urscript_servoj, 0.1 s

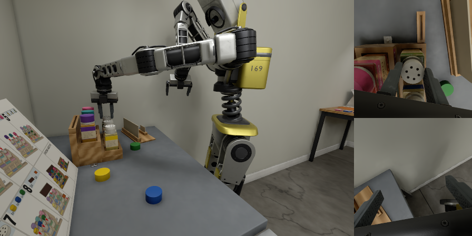R joints 142 -8 -132 135 -60 67 0, 255 -164 252, 12 -64 -76, -98 -19 0, 110. L joints 80 -2 -88 34 87 -77 -40, 593 16 143, 4 -13 -99, -97 -26 0, 37. Torso joints 488. Base. Camera 219 773 344, 3 -97 -25, -100 -5 4
servoj([2.4818, -0.1316, -2.3039, 2.3488, -1.0469, 1.1648, 0.0048]) # right
rq_move(0) # right
servoj([1.3900, -0.0297, -1.5311, 0.5905, 1.5152, -1.3422, -0.6976]) # left
rq_move(168) # left
set_torso([0.488])
set_base([0.000, 0.000, 0.0000])

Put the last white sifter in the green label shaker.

servoj([2.4816, -0.1312, -2.3043, 2.3484, -1.0471, 1.1649, 0.0040]) # right
servoj([1.3976, -0.0277, -1.5262, 0.5942, 1.5161, -1.3503, -0.6956]) # left
rq_move(191) # left
set_base([0.000, 0.000, -0.0002])
